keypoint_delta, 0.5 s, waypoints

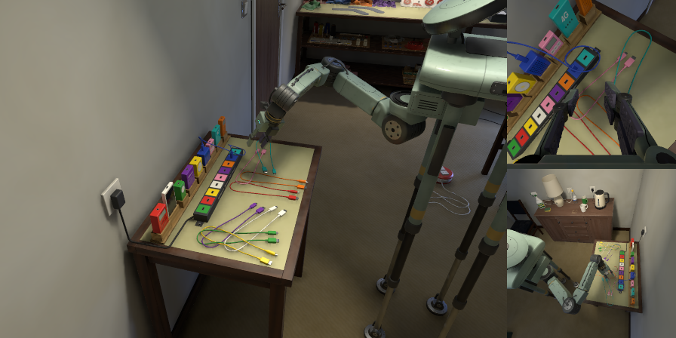R 10 743 1205, -38 88 30, 88 23 42, 44. Base. Camera 872, 0 58 81, 100 0 0

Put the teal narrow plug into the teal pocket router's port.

R518525554574542447589517406 B500500500
